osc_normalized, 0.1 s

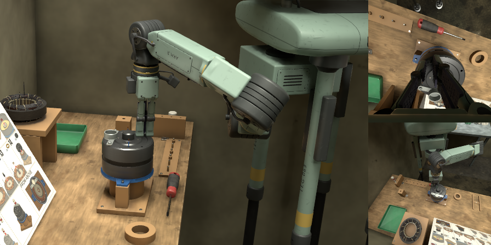R 513 -25 181, 0 0 -100, 11 99 0, 14. Base. Camera 954 1372 768, -34 -87 -36, -94 34 6

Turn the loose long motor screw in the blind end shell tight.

[-0.002, 0.003, 0.000, 0.003, 0.000, 0.019, 0.77, 0.000, 0.000, 0.000]
